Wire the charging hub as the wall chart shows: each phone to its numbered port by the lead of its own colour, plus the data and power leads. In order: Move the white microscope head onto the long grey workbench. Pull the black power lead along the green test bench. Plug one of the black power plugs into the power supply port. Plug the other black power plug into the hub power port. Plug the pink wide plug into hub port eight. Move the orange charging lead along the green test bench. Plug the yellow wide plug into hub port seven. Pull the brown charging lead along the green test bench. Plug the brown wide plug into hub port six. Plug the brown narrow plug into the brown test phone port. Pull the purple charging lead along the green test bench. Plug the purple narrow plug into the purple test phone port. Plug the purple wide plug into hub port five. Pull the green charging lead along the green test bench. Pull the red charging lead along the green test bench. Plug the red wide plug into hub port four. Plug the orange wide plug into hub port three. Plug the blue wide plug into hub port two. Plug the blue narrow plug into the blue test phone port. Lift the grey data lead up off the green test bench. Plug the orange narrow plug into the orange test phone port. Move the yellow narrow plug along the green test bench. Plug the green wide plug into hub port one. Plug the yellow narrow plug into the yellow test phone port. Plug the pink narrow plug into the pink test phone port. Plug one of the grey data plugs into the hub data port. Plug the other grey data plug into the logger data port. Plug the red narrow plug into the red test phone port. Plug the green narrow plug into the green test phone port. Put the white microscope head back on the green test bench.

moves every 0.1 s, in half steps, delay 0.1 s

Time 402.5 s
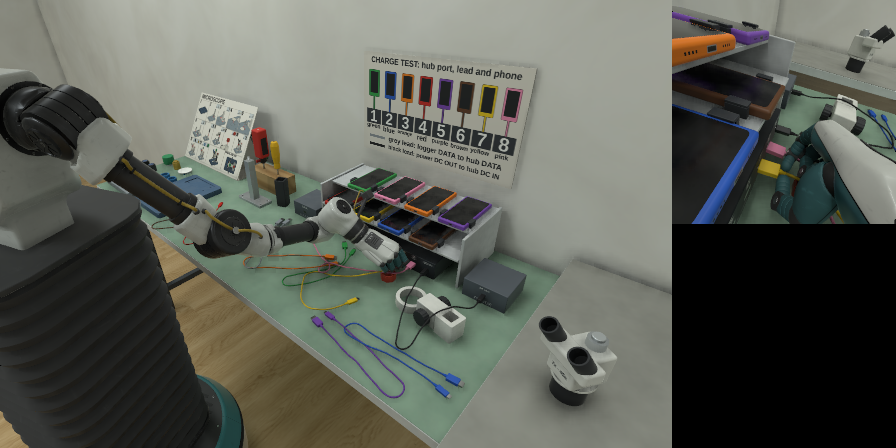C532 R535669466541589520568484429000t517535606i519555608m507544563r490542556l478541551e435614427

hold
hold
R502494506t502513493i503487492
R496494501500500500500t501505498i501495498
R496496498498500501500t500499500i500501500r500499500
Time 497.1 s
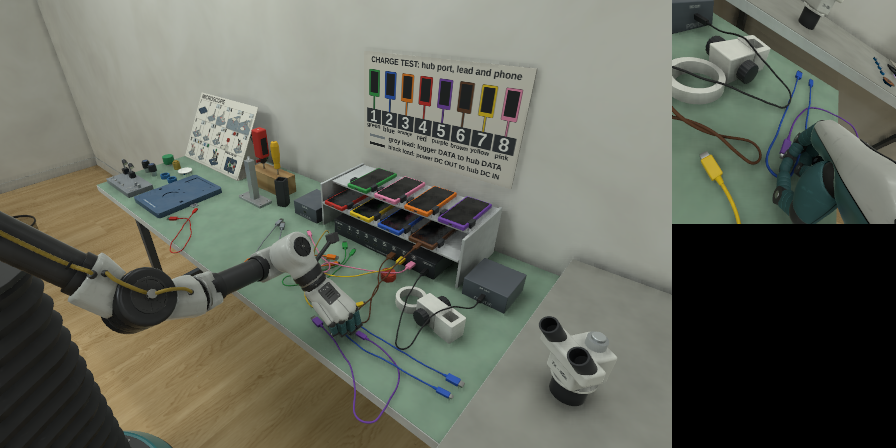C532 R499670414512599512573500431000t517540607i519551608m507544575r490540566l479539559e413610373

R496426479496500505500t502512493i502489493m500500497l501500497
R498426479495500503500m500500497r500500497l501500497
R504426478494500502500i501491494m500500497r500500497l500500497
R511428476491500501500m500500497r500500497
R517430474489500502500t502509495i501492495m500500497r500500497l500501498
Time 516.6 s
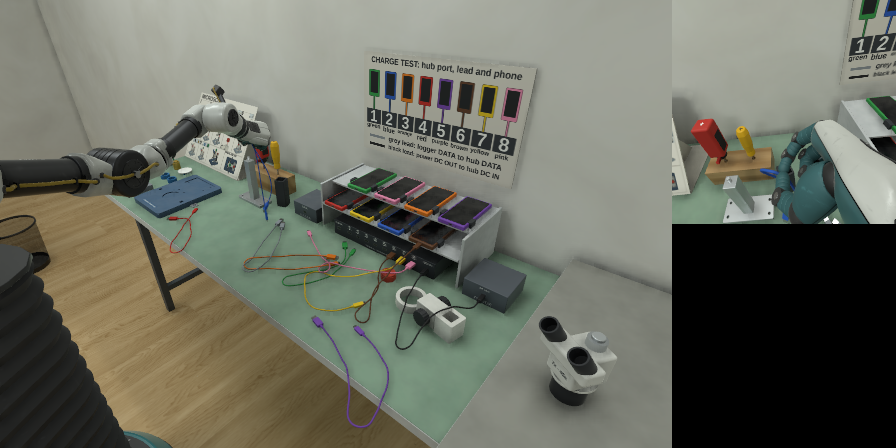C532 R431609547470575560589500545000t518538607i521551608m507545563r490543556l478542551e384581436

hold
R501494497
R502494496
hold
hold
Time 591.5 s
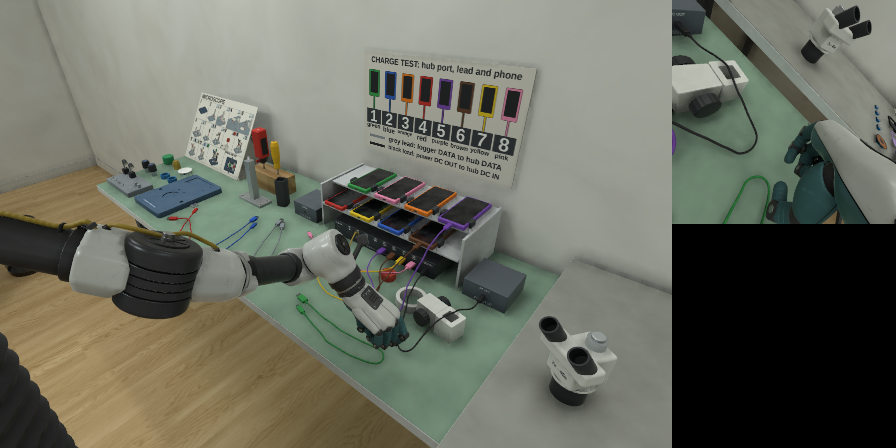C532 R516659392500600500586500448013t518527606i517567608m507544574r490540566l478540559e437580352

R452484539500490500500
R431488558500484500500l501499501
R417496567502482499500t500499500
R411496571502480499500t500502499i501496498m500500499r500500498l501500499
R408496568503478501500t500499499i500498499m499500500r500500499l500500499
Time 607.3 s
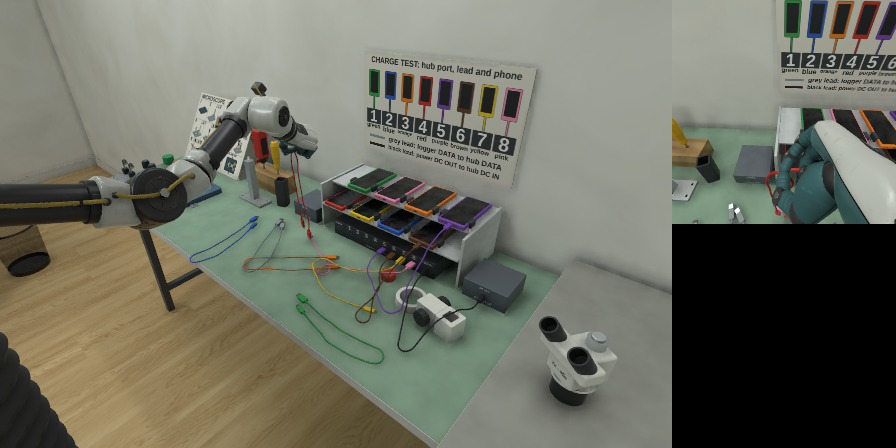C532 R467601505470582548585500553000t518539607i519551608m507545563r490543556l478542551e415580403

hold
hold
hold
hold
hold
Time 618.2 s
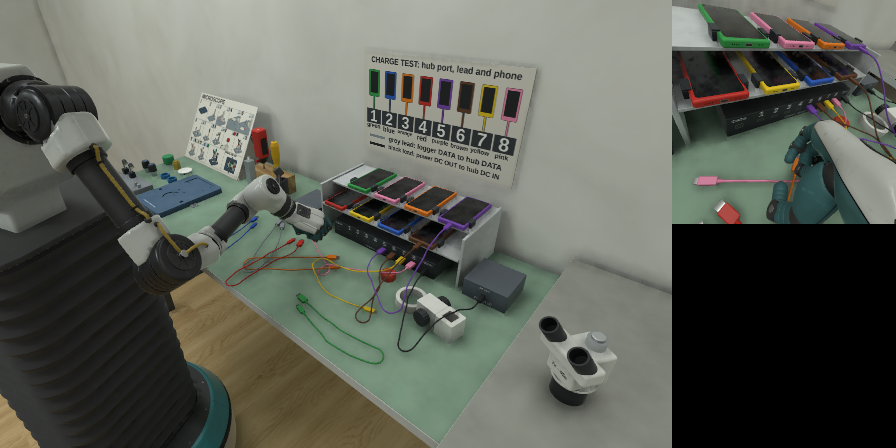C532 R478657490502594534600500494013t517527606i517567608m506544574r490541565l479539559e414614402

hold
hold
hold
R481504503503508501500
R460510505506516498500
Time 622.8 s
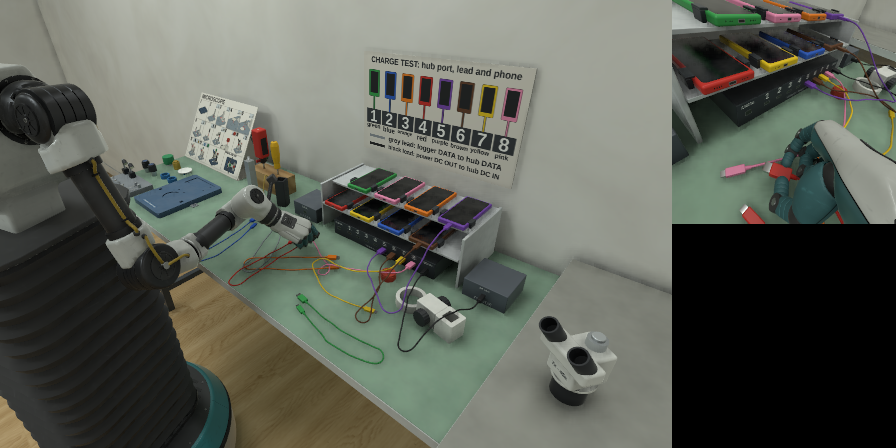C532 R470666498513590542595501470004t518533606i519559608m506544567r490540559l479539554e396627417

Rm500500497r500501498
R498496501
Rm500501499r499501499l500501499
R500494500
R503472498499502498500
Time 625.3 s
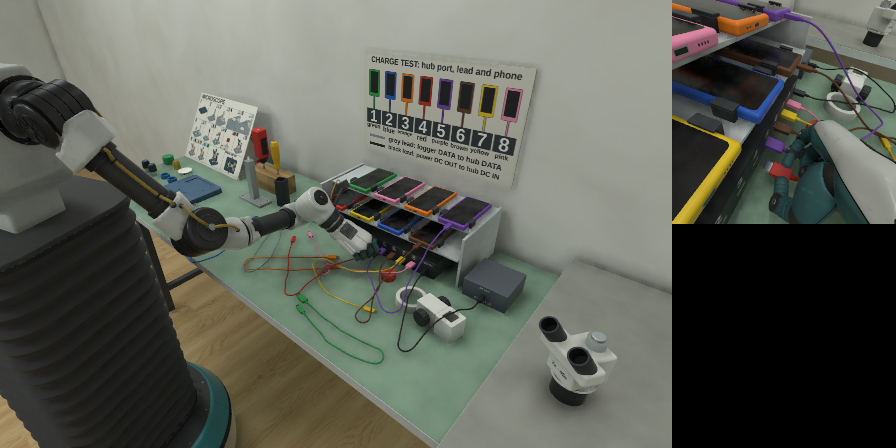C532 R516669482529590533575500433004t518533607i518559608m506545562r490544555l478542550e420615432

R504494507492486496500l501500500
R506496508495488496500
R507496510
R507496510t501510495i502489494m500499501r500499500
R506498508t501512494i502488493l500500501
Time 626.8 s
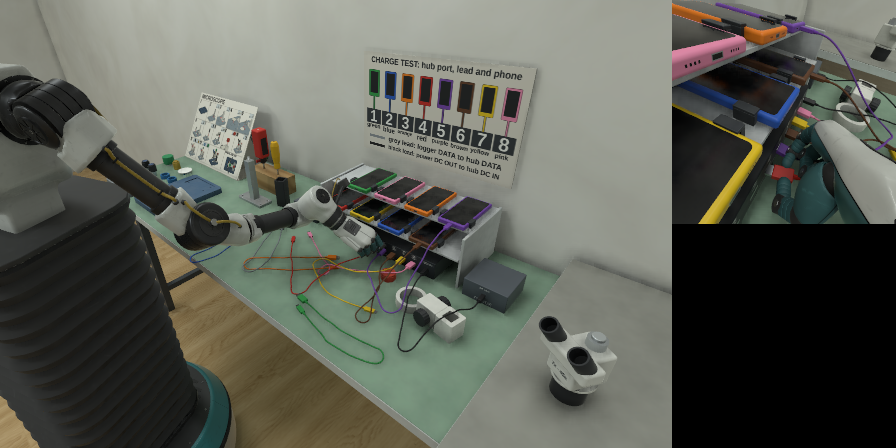C532 R518668485531590530578494438004t515533606i518559609m506545563r490543556l478542551e421615436

hold
R496498498502500503500
R493498493503500505500
R491498489504500507500
R489498488504500507500
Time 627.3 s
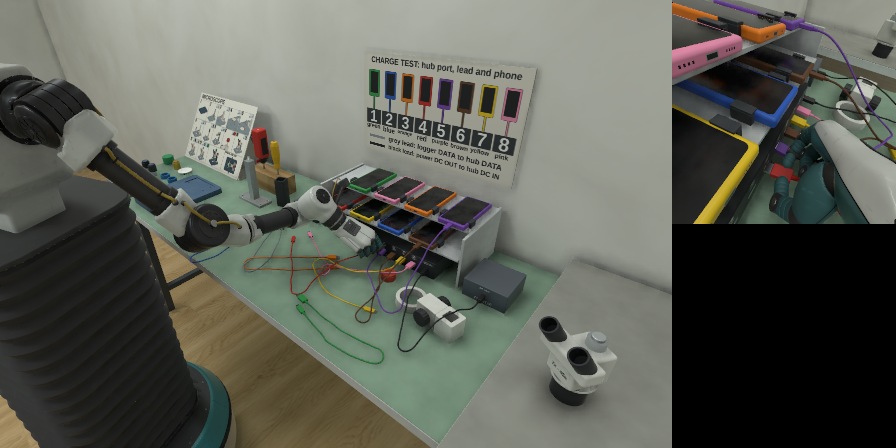C532 R518669484529590532579497438004t518533607i518559609m506545563r490543556l478542551e421615435

R492496491
Rt502515492i503485491m500501499
Rt501510495i502489494r500501499l500500499
Rt501509496i502491494r500501500
Rl501500500
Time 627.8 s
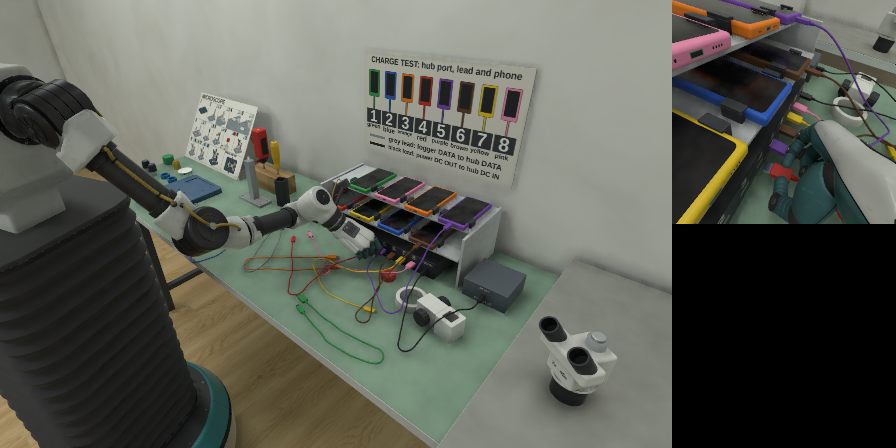C532 R517669483526591533579500438004t519533607i518559609m506546562r490543555l477542550e421615431

hold
Rt501510495i501490494m500499501
Rt501509496i501490495
R497496499r500499500
hold
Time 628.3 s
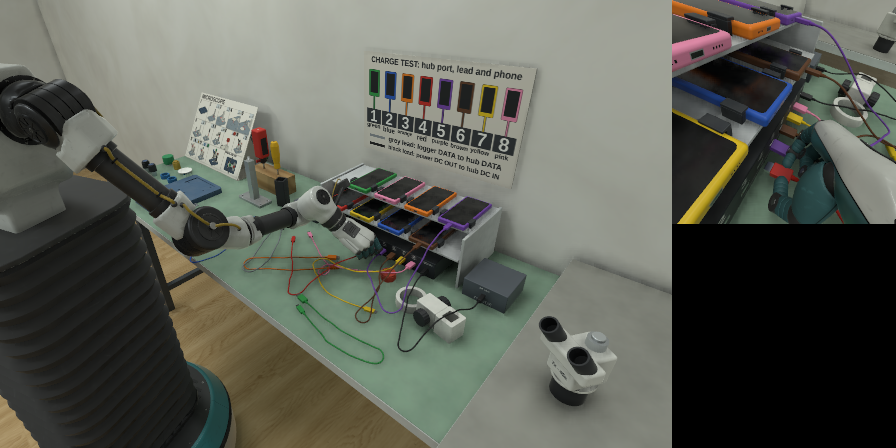C532 R517669483526591533579500438004t519533607i518559609m506545563r490544556l478542551e421615432

hold
hold
R501496502499508498500
R503498505495512496500
R502498506496508498500
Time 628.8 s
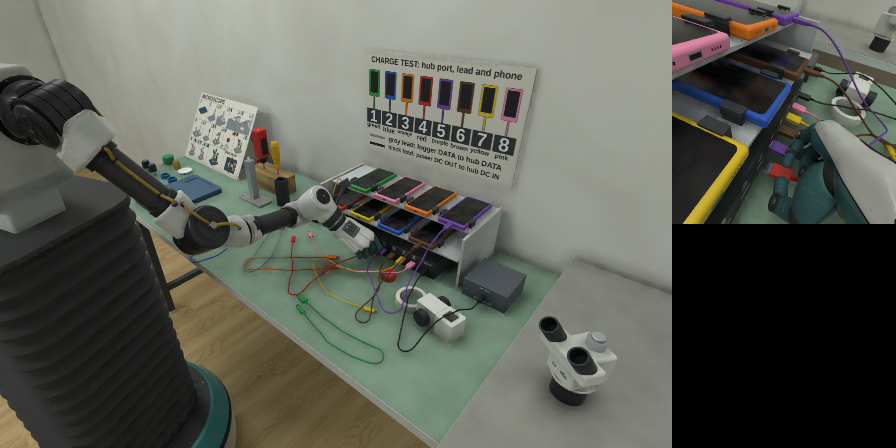C532 R517668483528591532576499435004t519533607i519559609m506545563r490543556l478542551e421615433

R501498504499504498500t501511495i502489494
R503498505t501510495
R504498507t501509496i501490495
R503498505
Rt501511494i501489493
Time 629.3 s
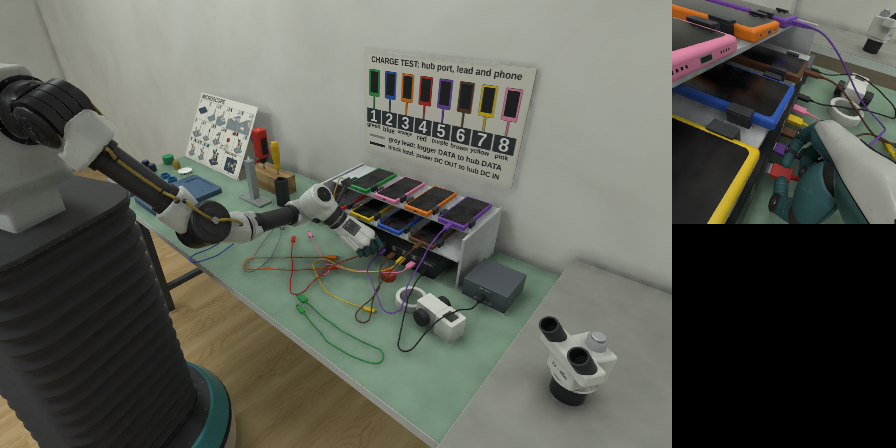C532 R518669484530591530574497433004t518533607i519559609m506545563r490543556l478542551e421614438

R501498502t502513493i502487492
Rt502515492i502485491
Rt503517491i503484490
Rt503518490i503482488
Rt503519489i502482487
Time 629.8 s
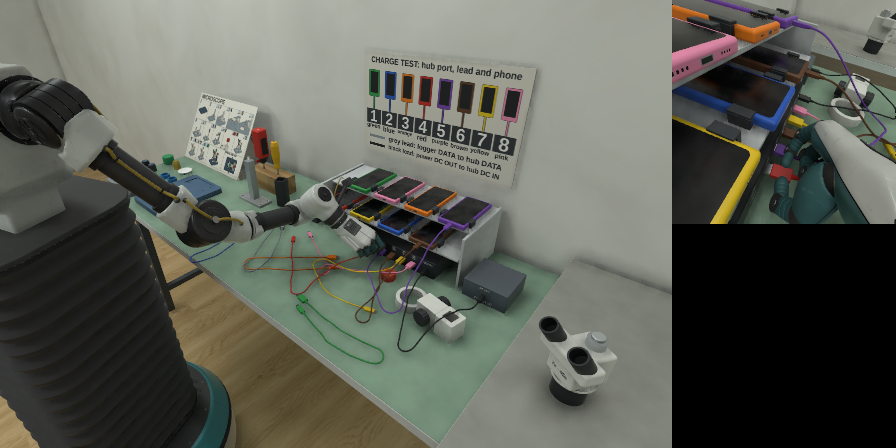C532 R519668484530591530574497433004t517533607i519559609m506545563r490543556l478542551e421614438

R498498501
Ri504482488
hold
R499498503499502498500
R501496504494508494500
R503494508491512489500
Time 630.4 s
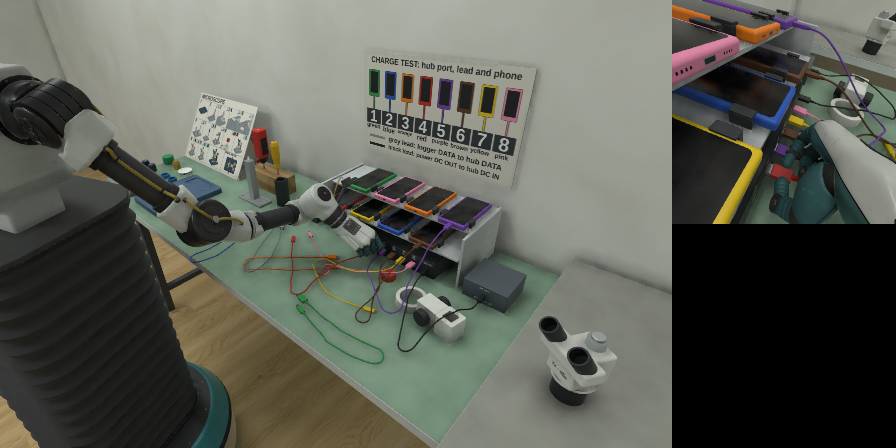C532 R519668484532591528573496432004t517533607i518559609m506545563r490543556l478542551e421614439

R504494509489514488500
R505494511492510488500
R506492508496506493500
hold
R504492507
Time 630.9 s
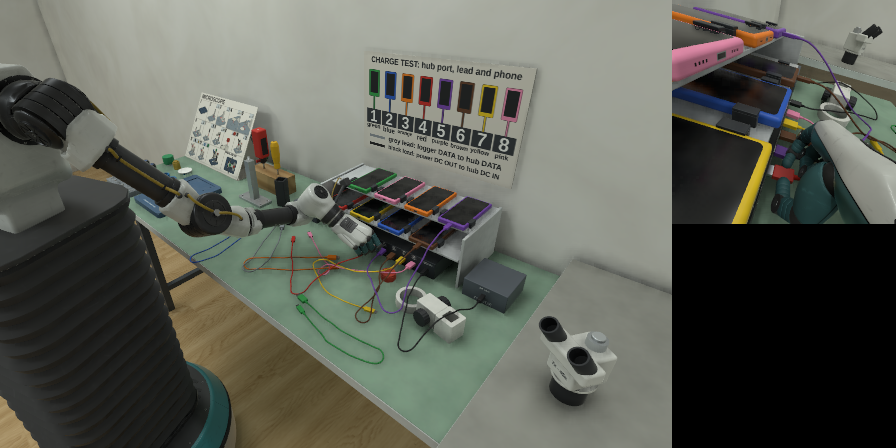C532 R519669485540590518566485427004t516533606i518559609m506545563r490543556l478542551e420613447

hold
hold
R502494503t503512495i502488493
R499496498500500500500t500502499i500498499
Rt500498500i500502500
Rt500496500i500504500
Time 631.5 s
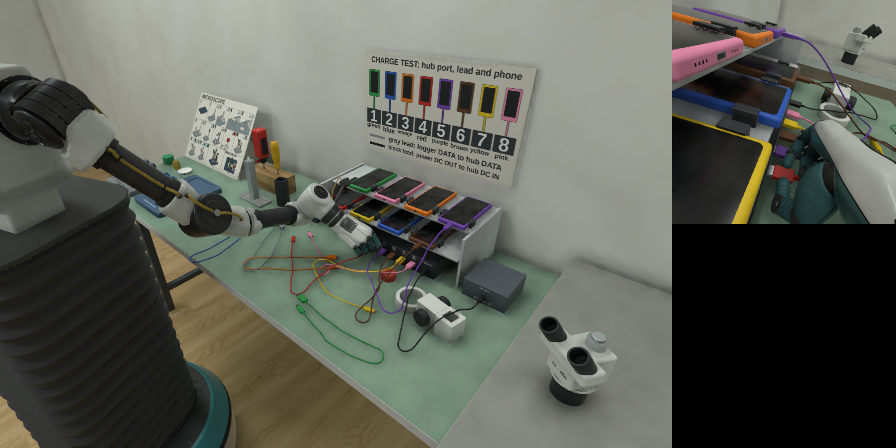C532 R519669485540590519566485427004t516533607i518559609m506545563r490543556l478542551e420614447

Rt500495502i500504500
Rt500497500
Rt500500499i499503500
Rt500501499
hold
hold
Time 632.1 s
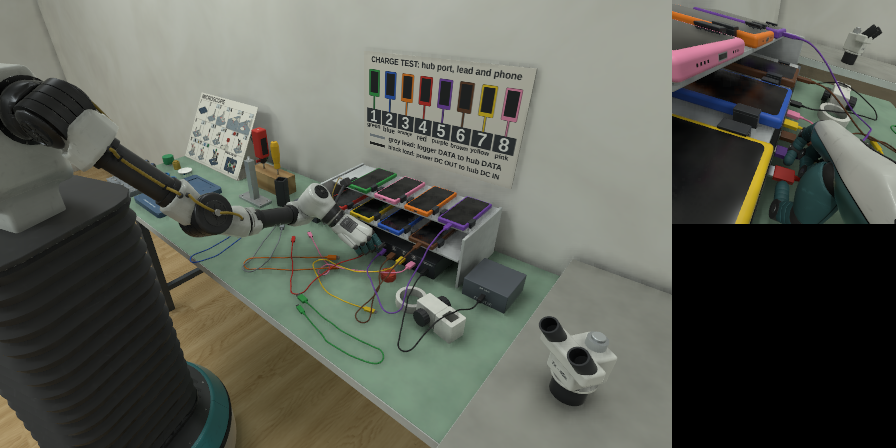C532 R519669485540590518566485426011t516529606i517564609m506545563r490543556l478542551e420613447

R496496498
hold
hold
hold
R492498491501498497500t500501500i500500501
R486498486501496497500
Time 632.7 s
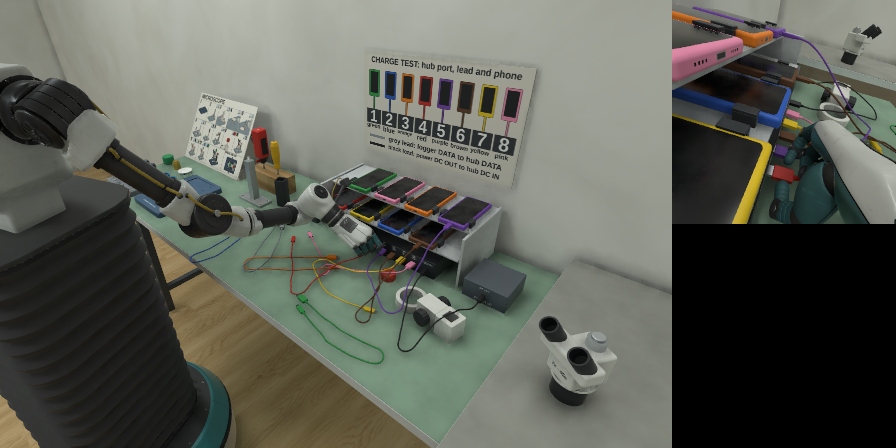C532 R519669485540590518566485427011t516529606i517565609m506545563r490543556l478542551e420614446

R483498482501496497500
R484496484501496497500r500500501
Rt501500500i500500499m500499505r500499502l500499501
Rm500500506r500498506l501498505
Rt501500500i500500499m500500506r500499504l500498504
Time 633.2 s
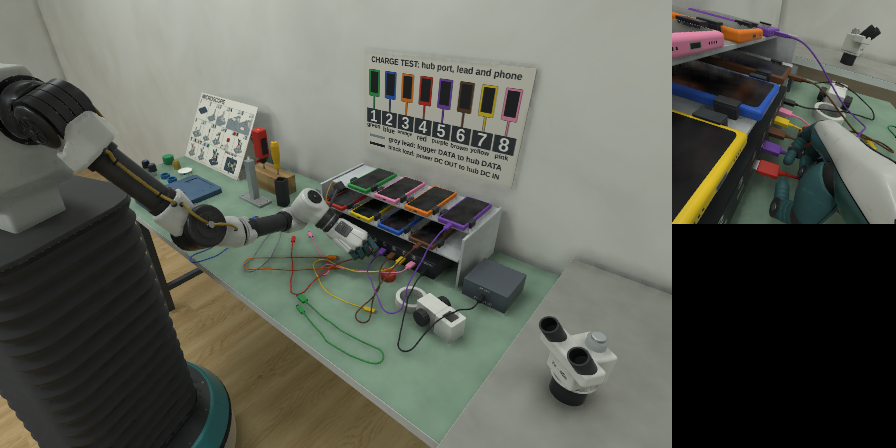C532 R516669481541589520568484429009t516530606i517565609m506544566r490542557l478541551e417617439

R497496499t501505500i501494499m500500507r500499508l501498507
hold
Ri501494500r500499504
Ri500495500l500500501
Ri500495500
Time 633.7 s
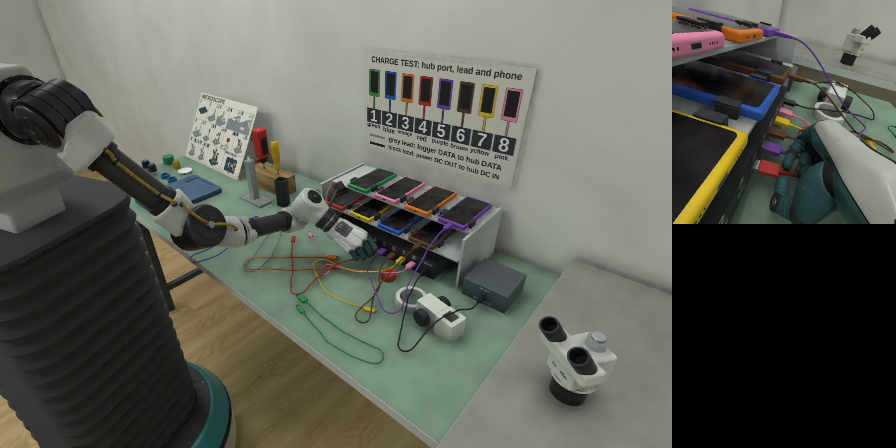C532 R516669481541589520568484429002t517534607i518558608m506544574r490540566l479539559e417617439

Rt500502500i500495500
Rt500501500i501495500
Rt501505497i501494496m500500499r500500499l500500499
Rt502513492i503488491m500500497r500500497l501500497
Rt502514491i503488490
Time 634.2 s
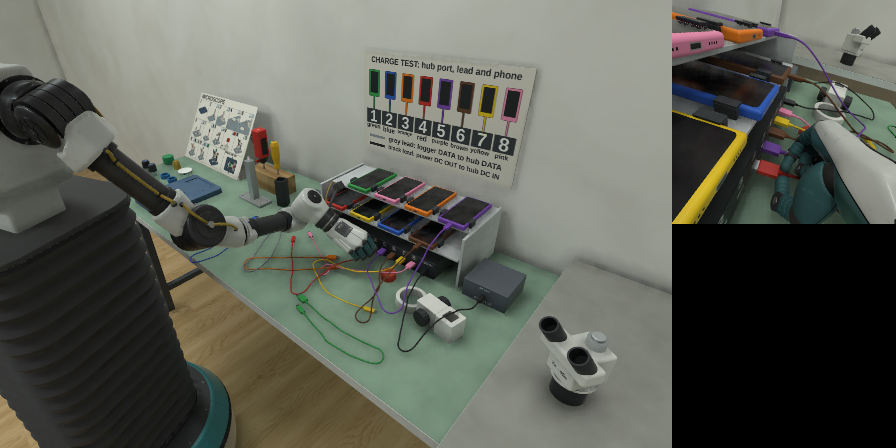C532 R516669481541589520568484429000t517534607i519554609m506544573r490540566l479539559e417617438

R500496500t501511493i502491493m500500497r500500497l501501497
R502494503t502513492i503489492m500500497r500500497l501500497
R504492507t502515491i503487490m500500497r500500497l500500498
R506492508t502516490i503485489m500500497r500500497l500500498
R507494510t503519489i504482487m500500497r500500497l500500498
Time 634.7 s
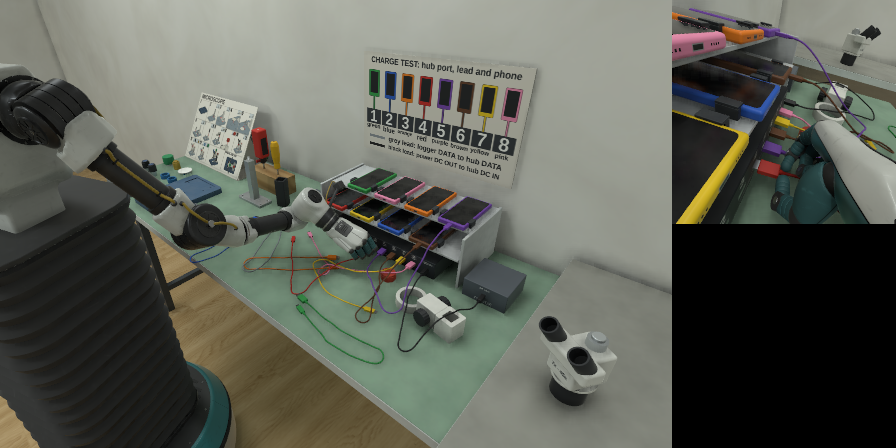C532 R516669481541589520568484429000t517535606i519555608m506544568r491540561l479539554e418616439

R509494513m500500497l500501498
R510492515m500500497r500501498
R509492518t503519489l500501499
R507494514m500501498r499501499l500501499
hold
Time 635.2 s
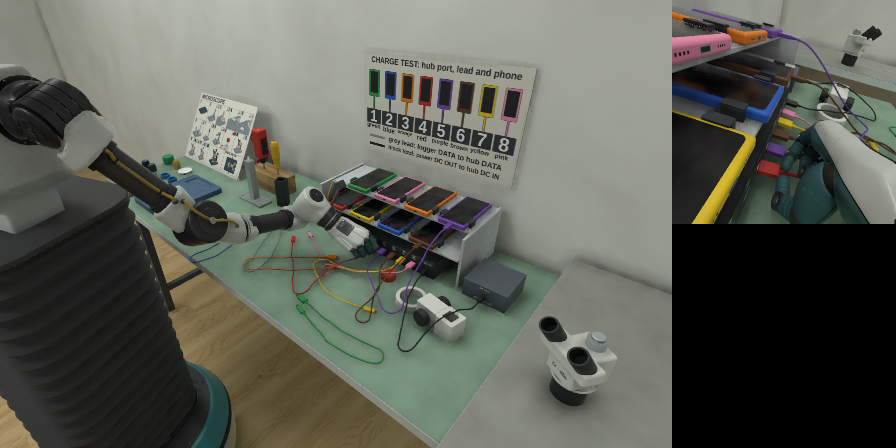C532 R517669482541589519568484428000t517535606i519555609m506544564r491541558l479540552e418616442

Rr499501499l500501499
hold
hold
R503494505t503517490i504484488m500500501r500501500l500500501
R497496499500500500500t502509496i502493494m500499505r500500502l501499503
R498496497t501499499i500505498m500500506r500499506l501498507
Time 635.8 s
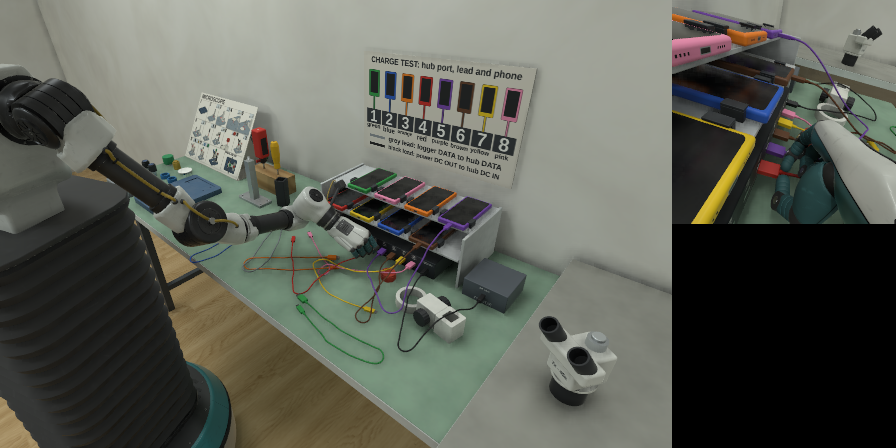C532 R517669483541589520568484429000t517535606i519555609m506545563r490542557l478541551e418616441

Rt500495501i499509499m500499506r500499505l500499504
R499492498t500493502i498510500m500500506l500499502
R493484497500502500500t500494501m500499505r500500502l500500502
R484462494500504500500i499504500r500500502
R472446490500510500500r500500502
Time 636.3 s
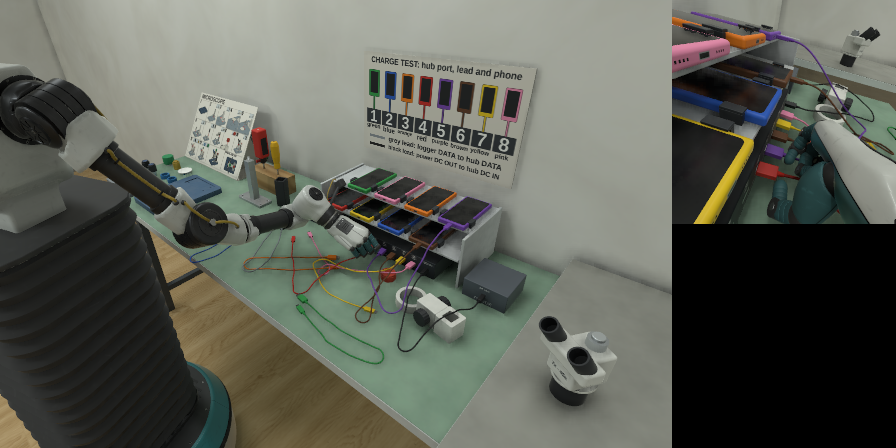C532 R516667482541589519567484428011t518528607i517566608m507543573r490541563l478539558e418616440

R457450493503522501500r500500502l501500501
R443466502504532502500
R440482507505536504500
R443490509507538503500l500499501
R446494505508538504500
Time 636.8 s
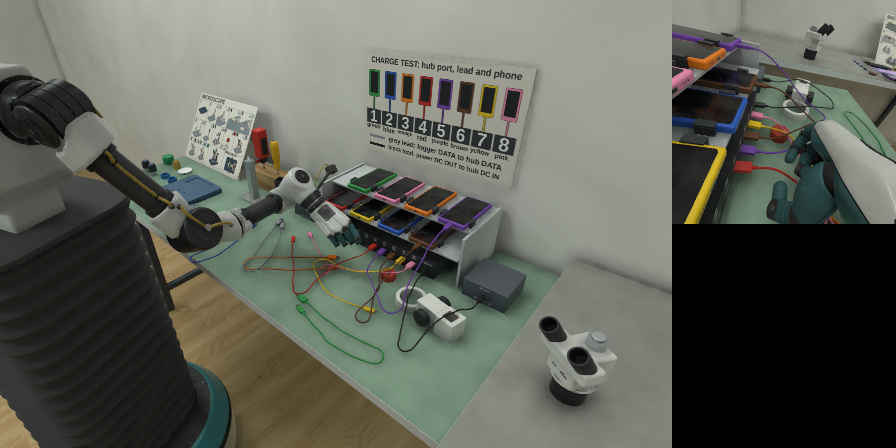C532 R504658481544589512548488413012t518528607i517567608m507543574r490541565l479539559e415618439

R447494504511536505500
R446498502511536505500
R443504502511538505500
R442506503507538503500
R442510503506536501500
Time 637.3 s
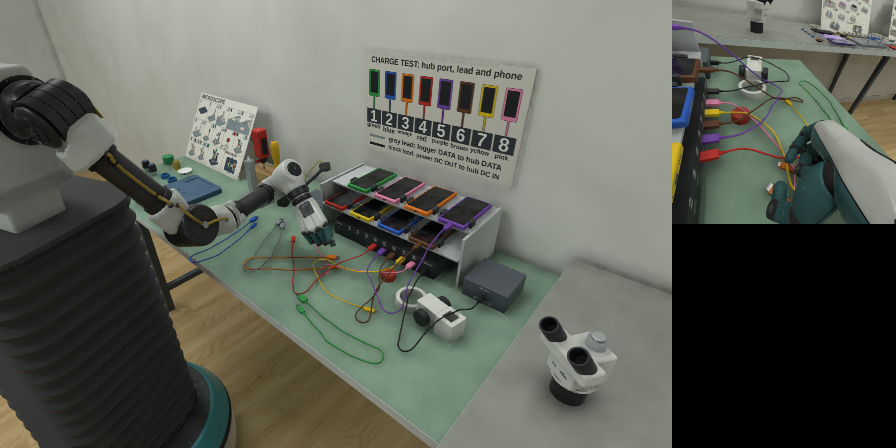C532 R490658482543590505516498401013t518527607i517567608m507543574r490541565l479539560e411620446

R452524501503528501500
R467536501502520499500
R480526499500512500500
hold
hold
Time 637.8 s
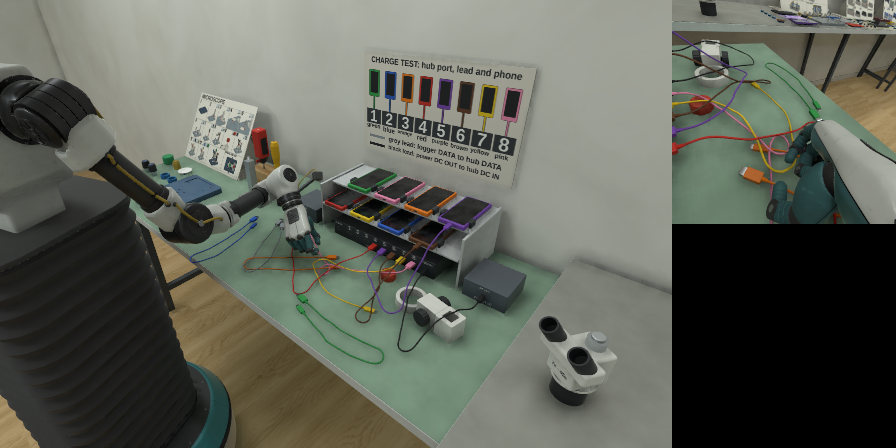C532 R481665482544590498496500400013t518527607i517567608m507543574r490541565l479539560e406621451

R516504499
R532512498
R538518499
R537524497502500499500
R523526499
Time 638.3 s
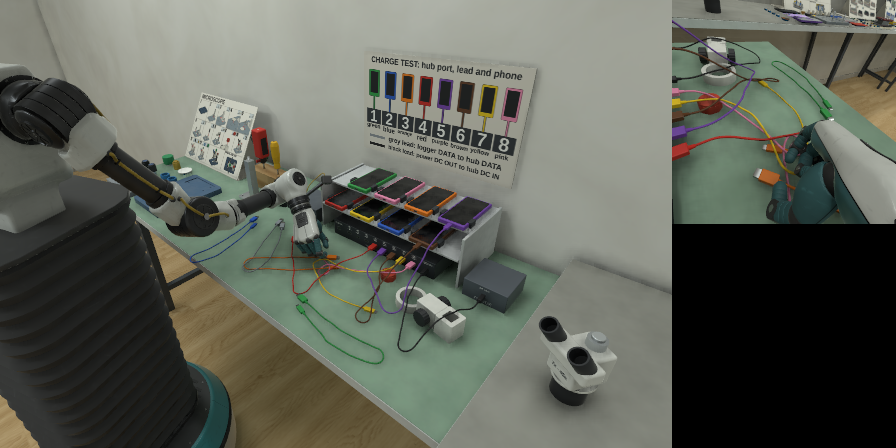C532 R488669482544590498496499400013t518527607i517567608m507543574r490541565l479539560e409618453

R507526500
R498514508
R497502514
R498498518i500499500
R499498517
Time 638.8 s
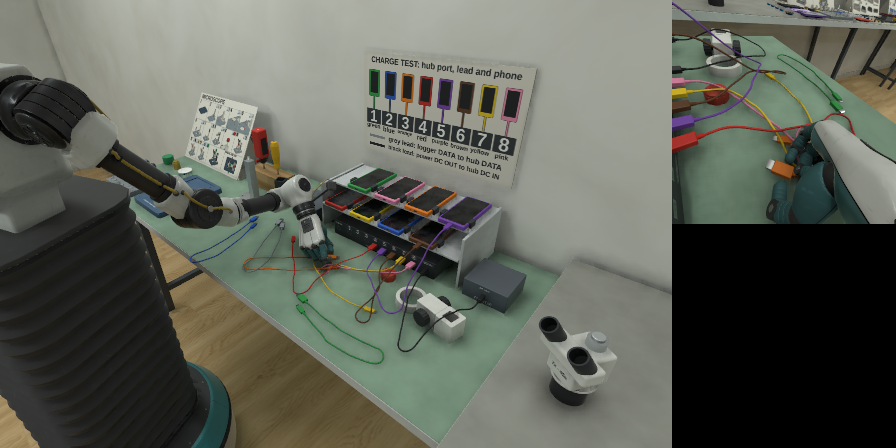C532 R490673484544590498496500400013t518527607i517567607m507543574r490541565l479539560e411615458

R498496516
R497496514r500499501
R498498508
R498502501
R498504497i500499501
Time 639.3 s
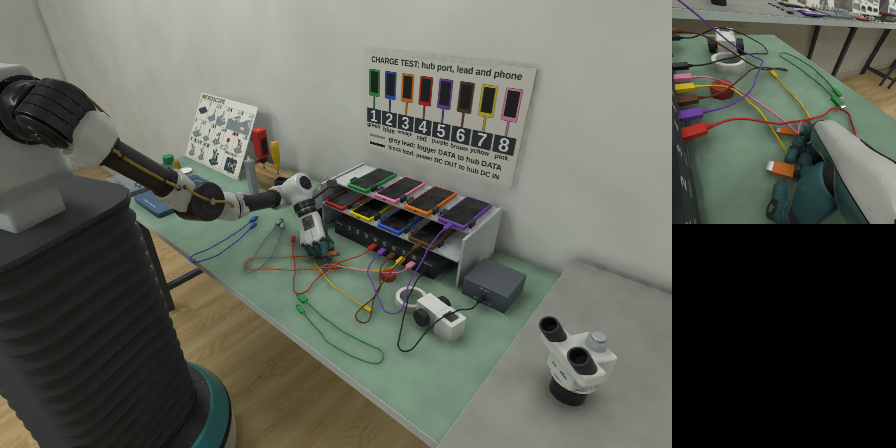C532 R490674487544590498496500400012t518527607i517567607m507543574r490540566l479539560e411613463

Ri500500501
R497504499
R497504499t499505500i500496501
hold
Rt500504500i500501501
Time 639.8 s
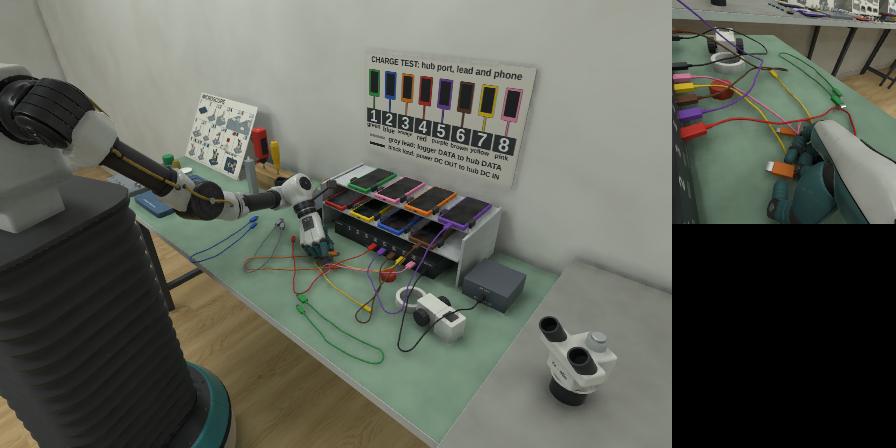C532 R490674487544590498496500400009t517530607i518565607m507543574r490540566l479539560e411613463

hold
Rt501501499
Rt500502500
Rt500502500
Rt500503500
hold
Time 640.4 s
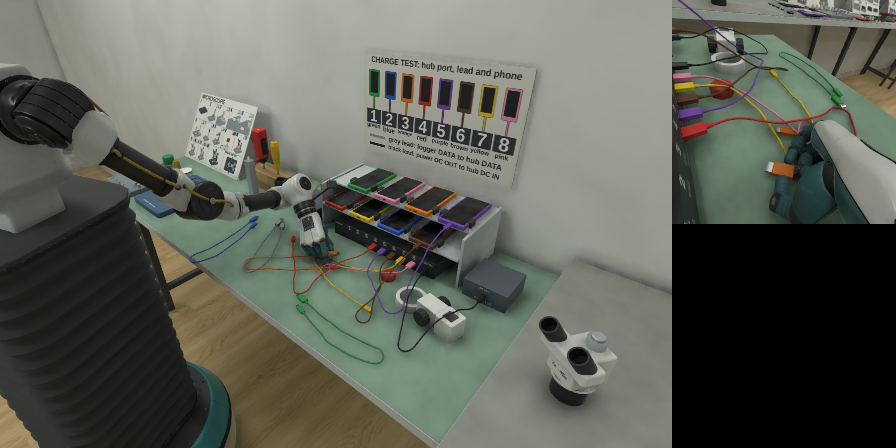C532 R490674487544590498496500400005t518534607i518565607m507543574r490540566l479539560e411613463

hold
Rt500499500
Rt500503497i500495499m500500499r500501498l500501499
Rt501510493i502488495m500500497r500500497l501500497
Rt502515490i503484492r500500497l501500497
